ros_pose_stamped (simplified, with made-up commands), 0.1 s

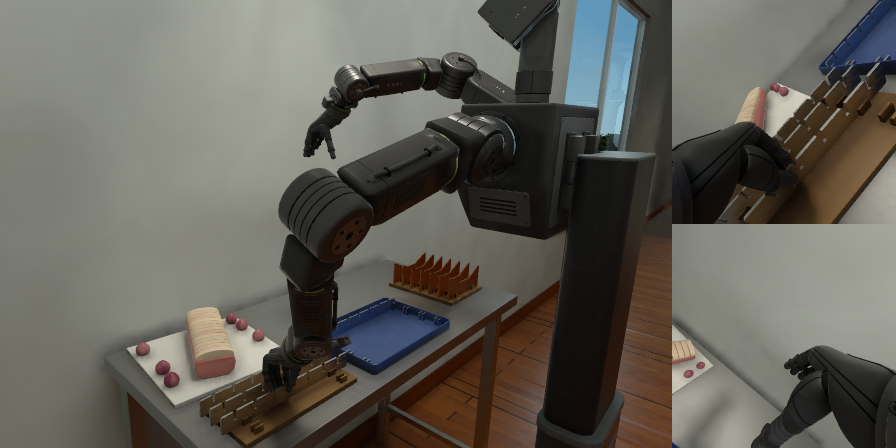R 565 70 484, 0 0 -100, 100 0 0, 81, tips 13 -10 103, 18 89 104, 3 90 105, -11 90 102, -24 88 86. L 341 378 45, 10 -1 -99, -98 17 -10, 1, tips 13 -31 105, 18 -46 106, 3 -44 106, -11 -44 102, -23 -44 92. Base. Camera -287 906 572, 67 -71 -23, -73 -69 2
right_pose: {position: {x: 0.5645, y: 0.0696, z: 0.4836}, orientation: {x: -0.707, y: -0.707, z: 0.001, w: 0.000}}
right_gripper: {position: 0.0806}
right_thumb: {thumb_x: 0.0125, thumb_y: -0.0103, thumb_z: 0.1033}
right_index: {index_x: 0.0177, index_y: 0.0890, index_z: 0.1043}
right_middle: {middle_x: 0.0033, middle_y: 0.0896, middle_z: 0.1053}
right_ring: {ring_x: -0.0105, ring_y: 0.0899, ring_z: 0.1022}
right_little: {little_x: -0.0237, little_y: 0.0878, little_z: 0.0858}
left_pose: {position: {x: 0.3413, y: 0.3779, z: 0.0453}, orientation: {x: -0.643, y: 0.764, z: -0.038, w: 0.035}}
left_gripper: {position: 0.0013}
left_thumb: {thumb_x: 0.0128, thumb_y: -0.0314, thumb_z: 0.1055}
left_index: {index_x: 0.0180, index_y: -0.0463, index_z: 0.1064}
left_middle: {middle_x: 0.0031, middle_y: -0.0443, middle_z: 0.1062}
left_ring: {ring_x: -0.0109, ring_y: -0.0438, ring_z: 0.1021}
left_little: {little_x: -0.0232, little_y: -0.0439, little_z: 0.0922}
base: {forward: 0.0000, left: 0.0000, turn_left: 0.000}

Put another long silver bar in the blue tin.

right_pose: {position: {x: 0.5645, y: 0.0697, z: 0.4836}, orientation: {x: -0.707, y: -0.707, z: 0.001, w: 0.000}}
left_pose: {position: {x: 0.3416, y: 0.3784, z: 0.0673}, orientation: {x: -0.643, y: 0.764, z: -0.038, w: 0.036}}
left_gripper: {position: 0.0000}
left_thumb: {thumb_x: 0.0138, thumb_y: -0.0420, thumb_z: 0.1009}
left_index: {index_x: 0.0170, index_y: -0.0413, index_z: 0.1034}
left_middle: {middle_x: 0.0031, middle_y: -0.0428, middle_z: 0.1041}
left_ring: {ring_x: -0.0109, ring_y: -0.0399, ring_z: 0.1021}
left_little: {little_x: -0.0231, little_y: -0.0424, little_z: 0.0921}
base: {forward: 0.0000, left: 0.0001, turn_left: 0.000}
